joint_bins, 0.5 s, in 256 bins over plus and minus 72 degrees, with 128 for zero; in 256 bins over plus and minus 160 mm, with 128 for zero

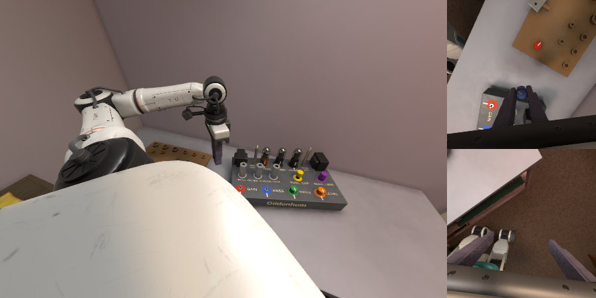R joints 110 63 -77 123 -64 110 -114, 330 -260 1093, 0 0 -100, 0 -100 0, 128. L joints 107 103 -101 125 -90 97 13, 284 454 939, 0 1 -100, 17 99 1, 24. Torso joints 357. Base. Head 62 40. Camera 110 75 1336, 36 68 -64, 88 -47 0

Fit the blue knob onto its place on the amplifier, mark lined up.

128 128 128 128 128 128 128 255 126 88 133 122 138 125 186 0 128 128 128 128 128 128
